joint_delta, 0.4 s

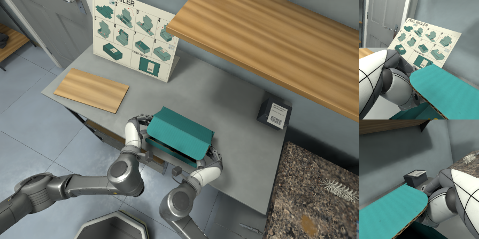R joints 44 42 -64 110 -13 -88 149, 717 -172 123, 77 29 -57, 47 -86 19, 5, tips 17 40 135, 26 63 138, 6 59 135, -11 55 131. L joints 35 13 -47 98 -32 -89 128, 714 59 123, 78 -27 -57, -45 -87 -19, 3, tips 17 -39 134, 26 -62 137, 6 -56 134, -12 -50 131. Torso joints 772. Base. Camera 502 -82 738, 40 8 -91, 45 -89 12

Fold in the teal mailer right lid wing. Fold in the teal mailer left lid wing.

R501499499498503504497504t500497500i499502500m500503500r500503500 L501499499499504502497497t499491497i497514495m500501500r500500500 B500500500
